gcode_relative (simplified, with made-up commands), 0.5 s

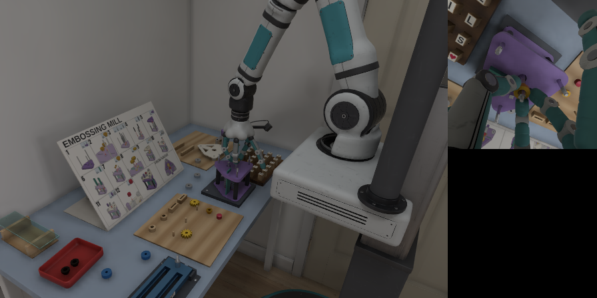R 406 -51 148, -1 0 -100, 25 97 0, 17, tips 0 -17 146, 94 -31 143, 10 13 147, -10 13 147, -94 -31 142. Base. Camera -65 792 686, 47 -75 -46, -83 -55 5

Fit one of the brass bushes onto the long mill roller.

G91 G1 X0.3 Y-0.2 Z-11.5 A0.0 B0.0 C0.0 S1.6
